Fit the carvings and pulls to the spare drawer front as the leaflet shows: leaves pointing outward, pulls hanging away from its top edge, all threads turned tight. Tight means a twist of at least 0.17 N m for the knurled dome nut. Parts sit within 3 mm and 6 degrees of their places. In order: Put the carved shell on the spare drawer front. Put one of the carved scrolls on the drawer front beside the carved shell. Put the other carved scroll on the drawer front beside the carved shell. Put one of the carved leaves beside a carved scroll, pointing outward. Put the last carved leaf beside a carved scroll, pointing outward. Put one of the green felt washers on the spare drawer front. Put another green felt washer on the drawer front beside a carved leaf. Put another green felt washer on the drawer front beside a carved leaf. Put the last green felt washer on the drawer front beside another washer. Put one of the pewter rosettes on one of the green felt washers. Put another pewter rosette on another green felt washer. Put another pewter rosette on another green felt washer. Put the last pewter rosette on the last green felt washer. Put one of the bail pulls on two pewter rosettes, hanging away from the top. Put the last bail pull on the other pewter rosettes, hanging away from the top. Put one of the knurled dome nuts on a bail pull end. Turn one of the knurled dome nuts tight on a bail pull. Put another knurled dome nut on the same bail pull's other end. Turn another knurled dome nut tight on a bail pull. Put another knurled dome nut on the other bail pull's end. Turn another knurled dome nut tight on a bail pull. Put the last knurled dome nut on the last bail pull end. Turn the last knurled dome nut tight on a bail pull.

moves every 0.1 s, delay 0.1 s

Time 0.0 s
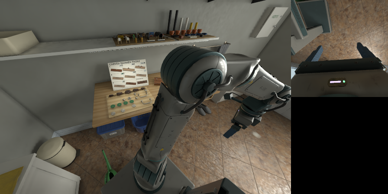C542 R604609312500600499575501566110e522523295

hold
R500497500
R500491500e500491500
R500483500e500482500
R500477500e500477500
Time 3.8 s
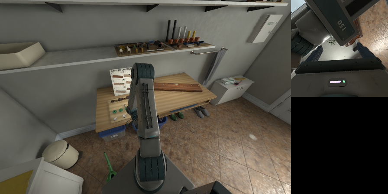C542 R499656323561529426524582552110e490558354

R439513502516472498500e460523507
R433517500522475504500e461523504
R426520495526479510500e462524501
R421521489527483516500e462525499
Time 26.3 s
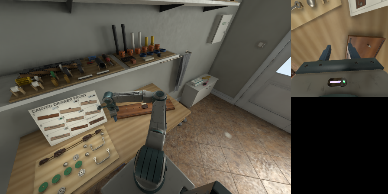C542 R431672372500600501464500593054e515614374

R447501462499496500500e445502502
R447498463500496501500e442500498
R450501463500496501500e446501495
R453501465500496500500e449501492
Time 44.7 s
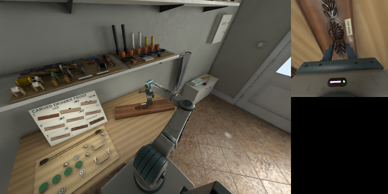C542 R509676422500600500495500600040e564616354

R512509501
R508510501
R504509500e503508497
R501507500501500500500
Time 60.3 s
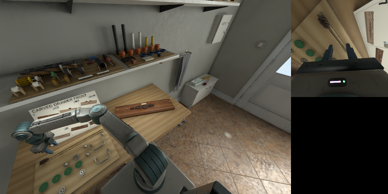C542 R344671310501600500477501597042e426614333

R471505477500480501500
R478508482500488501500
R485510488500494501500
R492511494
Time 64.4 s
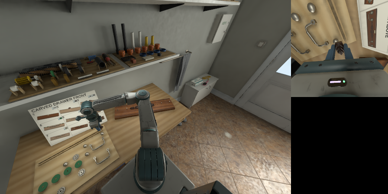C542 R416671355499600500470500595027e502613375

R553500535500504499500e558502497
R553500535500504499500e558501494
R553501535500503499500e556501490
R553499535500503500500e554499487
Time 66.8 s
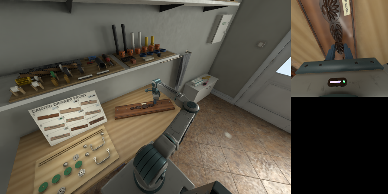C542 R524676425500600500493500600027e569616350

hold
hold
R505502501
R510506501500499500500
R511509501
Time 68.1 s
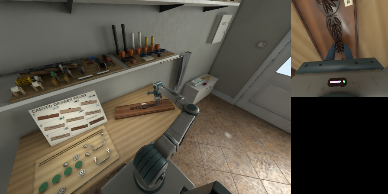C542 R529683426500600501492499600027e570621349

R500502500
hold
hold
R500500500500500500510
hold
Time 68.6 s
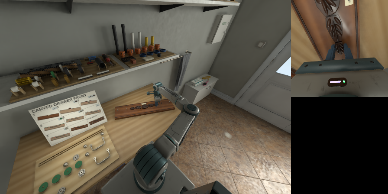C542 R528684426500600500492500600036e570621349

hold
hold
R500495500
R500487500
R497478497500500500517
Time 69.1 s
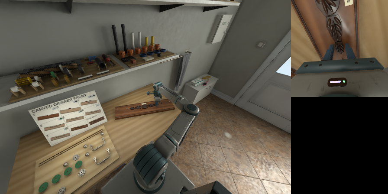C542 R529681426500600500492500600037e570619349

R492472492e502487499
R482475483e504490496
R470485471e505494495
R461493463e504496496
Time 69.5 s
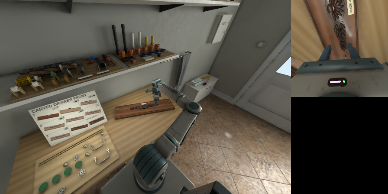C542 R521672419500600501492499600054e572615347

R456498458499499500500e501499499
R454500456e498500502
R453500456e495500505
R453500455e490498509
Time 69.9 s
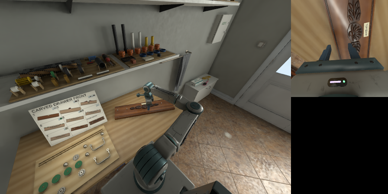C542 R502671401500600501491499600054e571614347

R453501455e487501512
R453501455e483502515
R453500456e478498518
R453501456499499500500e473499521
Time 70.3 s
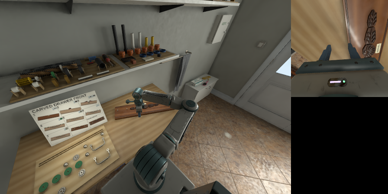C542 R482671382500600501491499600054e565613353

R453500456e468501523
R453500456e463499524
R454500456e457499524
R454500456e453499524
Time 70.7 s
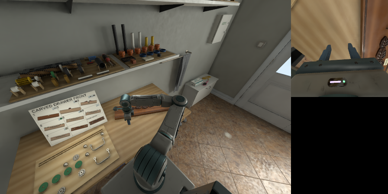C542 R462671363500600500490500600054e549613364

R454500456500499500500e447499522
R454501456e441498520
R454501456e439501517
R454498457e436499513
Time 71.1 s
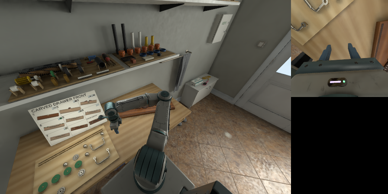C542 R442671344500600500490500599054e525612373

R454500456e432500508
R453501456e429499502
R454500456e431497497
R454499456e432500492
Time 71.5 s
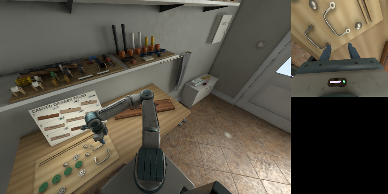C542 R422671326500600500490500599054e495611374

R455499457e433500486
R456500459500499500500e438501483
R460500461e444502480
R465501465e452501479
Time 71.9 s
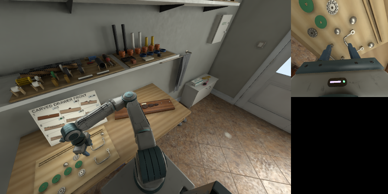C542 R403671308501600500489500599054e467612367

R470504471e463502482
R475507477e472504485
R481511483e479507488
R488512489500500501500
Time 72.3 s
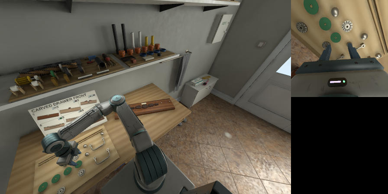C542 R392673298501600500489500599054e453613360

R494511494
R498508498
hold
hold
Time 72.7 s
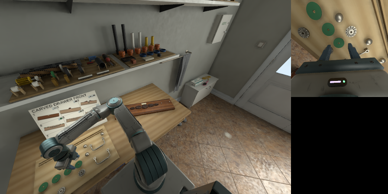C542 R390678296500600500489500599054e451615358

R501500500
hold
hold
R501509499
R502517498
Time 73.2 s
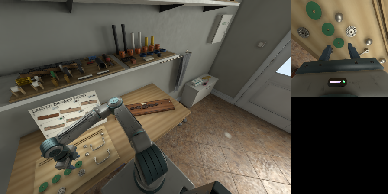C542 R391679296500600500489500599054e451615359

R501518498e500512500
R500514499e500510500
R500509500e500506500
R500505500e500503500
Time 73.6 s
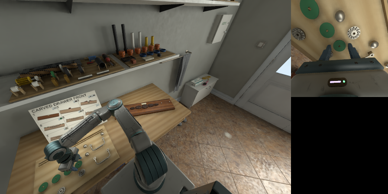C542 R391685295500600500489500599054e451619358

R500502500
R500501500500500500475
hold
hold
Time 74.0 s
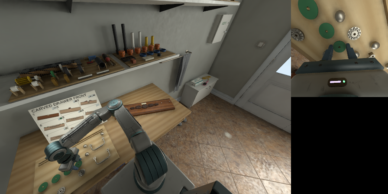C542 R391686295500600500489500599040e451619358

hold
R500498500
R500491500
R501482501
R502472504e504487504
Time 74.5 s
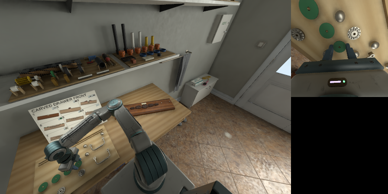C542 R391683295500600500489500599040e451616358

R504468511
R509475529500499500500
R515485546e539493522
R519493558499498500500e548501524
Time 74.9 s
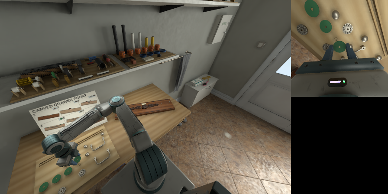C542 R393674301500600500488500599040e457612362

R521498562e551501522
R521499563e550500518
R521500563501498500500e548499514
R521500563e544499510
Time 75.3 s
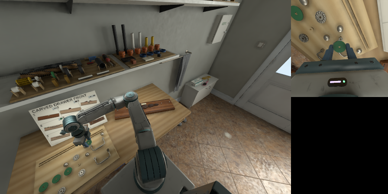C542 R403672330500600499486501599040e483613372

R520500562501498500500e539501507
R520500562e537501505
R520500563500499500500e533500503
R521500563500498500500e531502502
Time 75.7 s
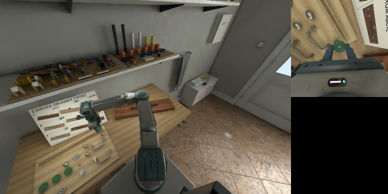C542 R412671357500600500483500599040e499612374

R521500563e525501500
R520500560501499500500e519499500
R518500555501499500500e513502500
R516499548501499500500e509501500
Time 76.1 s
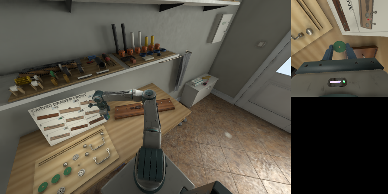C542 R421671383500600499481500598040e508613375

R514502541500499500500
R511502534
R508502527
R506504519
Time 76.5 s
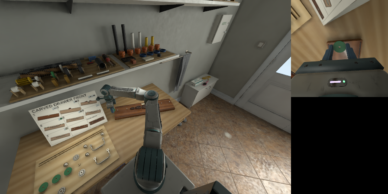C542 R426672400500600499480501598040e510613375

R504505512
hold
R500501501
hold
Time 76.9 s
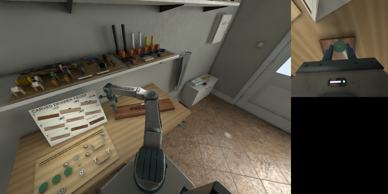C542 R428674404500600500480500598040e510614375

R500500500
R501500500
R506502502e506505501
R510504503
R511506503
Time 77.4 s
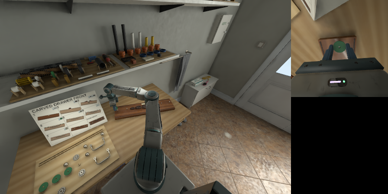C542 R430674405500600500480500598040e512615374

R509507503
R504507501
R501506501
R500506500501500500500
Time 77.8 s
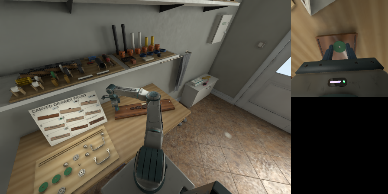C542 R432677406500600500480500598040e514616374

R500507500
R500512500
R500516500e499511500
R500513500
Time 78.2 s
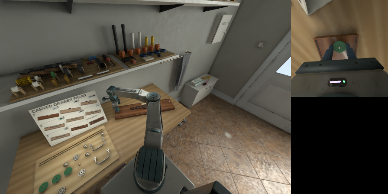C542 R432682406500600500480500598040e514619374

R500507500
R500502500
R500501500
hold
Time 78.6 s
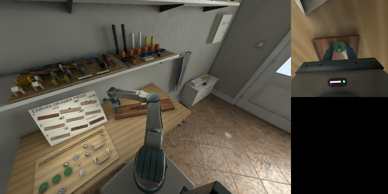C542 R432684406500600500480500598040e514620374

hold
R500500501500500500512
hold
hold
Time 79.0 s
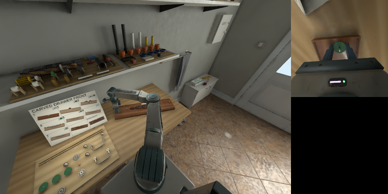C542 R432684406500600500480500598038e513620374

R501500500
hold
hold
hold
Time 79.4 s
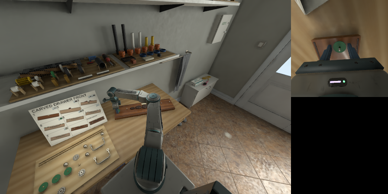C542 R432684406500600500480500598050e514620374

hold
R500496500
R500488500
R498479497
R496472492e500488500
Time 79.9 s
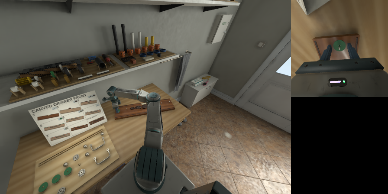C542 R432679405500600500480500598050e514617374

R491475480500500500503e498488500
R485483466e496491500
R480492453e490497501
R476496446500501499500e485498501
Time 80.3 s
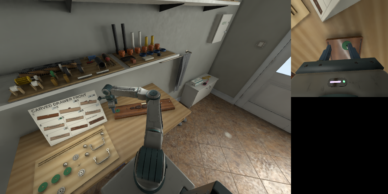C542 R426671392500600500480500598053e512613374

R475499443e480499501
R475501443500501500500e478500500
R475500443500502500500e475500500
R476500443499502500500e470500499
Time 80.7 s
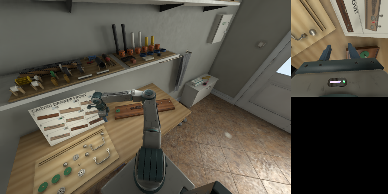C542 R415670368500600501482499598053e502612375

R475499444e468499498
R475501443499501500500e464499496
R475500443500501500500e461498494
R475500443500501500500e457499491
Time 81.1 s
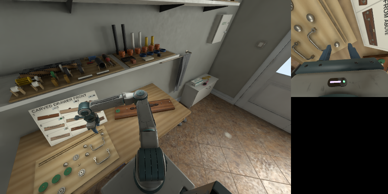C542 R405671344500600501484499599053e487611373

R475500443500501500500e456500489
R475500443500501500500e453500485
R475501443499501500500e453500482
R475500444499502500500e453501479
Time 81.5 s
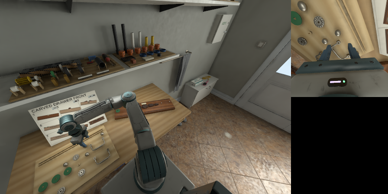C542 R394671319500600500486500599053e467611367

R476499447e455502477
R478500450e459502476
R481502456500501501500e464502476
R484503462e470501478
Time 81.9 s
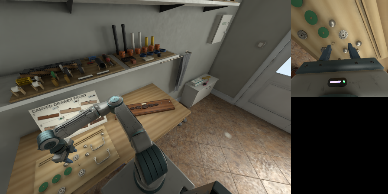C542 R384672298500600500488500599053e449612357

R487507469e476503481
R490510477e482506485
R493512485
R496511492
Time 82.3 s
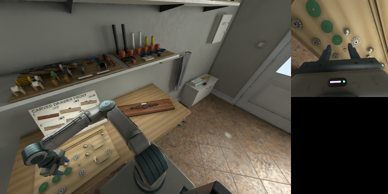C542 R379676288500600500488500599053e441614350

R499508496
hold
R501501500
hold
hold
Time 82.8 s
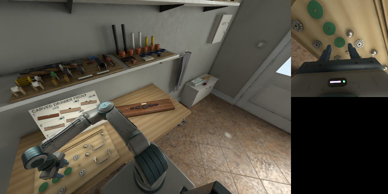C542 R379678286500600500488500599053e440615349

R500509501
R500517501500500499500
R500518501
R500514500e500509500
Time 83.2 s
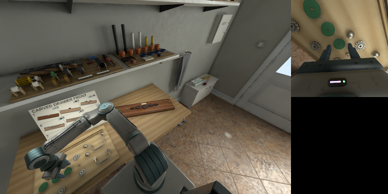C542 R379683287501600500488500599053e440617349

R500509500e501509500
R500505500
R500502500
R501502500500500500475
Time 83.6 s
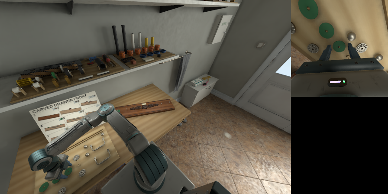C542 R379687287500600500488500599053e440621349

R500500500
hold
hold
R500498500
R500491500
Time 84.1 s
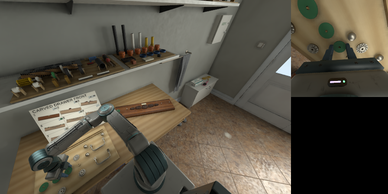C542 R379687287500600500488500599039e440621349

R501482501
R502472504e503486504
R506468510
R515474525e523486519
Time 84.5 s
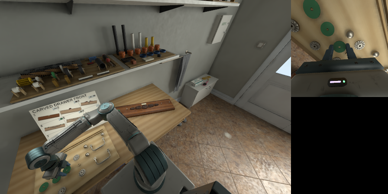C542 R380678288500600500488500599039e442614351

R524484542500499500500e535492527
R530493553e547497533
R532498556500499500500e551499531
R533501556e554501528
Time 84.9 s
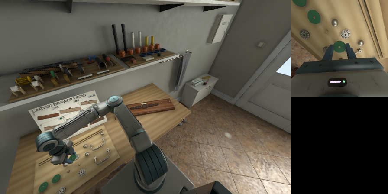C542 R388671303500600500487500599039e454611360

R532500557500499499500e555500524
R532499558500498499500e556499520
R532500557e555502516
R532500556500499500500e555500512
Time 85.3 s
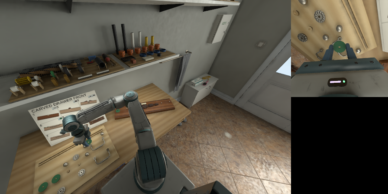C542 R404671331500600500485500599039e484612372

R533500556500499500500e552501508
R533500557e551502505
R532500558501499500500e547501502
R532500558501498500500e542499499
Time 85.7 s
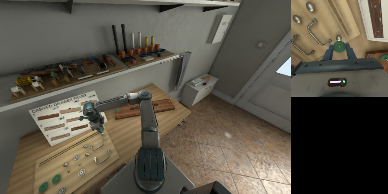C542 R418672355500600499484501599039e506613375

R533499557e539499498
R533499557500499500500e534501496
R532500556500499500500e529500496
R530501553e523500496
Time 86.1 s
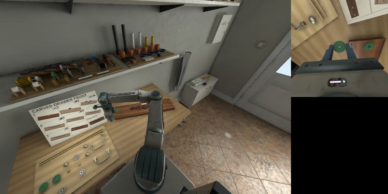C542 R432670379500600499481501598039e521612373

R527499550501499500500e519497496
R525501543e514501497
R521500537e509501498
R517501530e505500499
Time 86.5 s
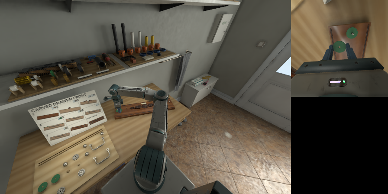C542 R444671399500600500480500598039e527613372

R513503524e504501499
R509504517501499500500e503503501
R506505510
R503503505500500500500
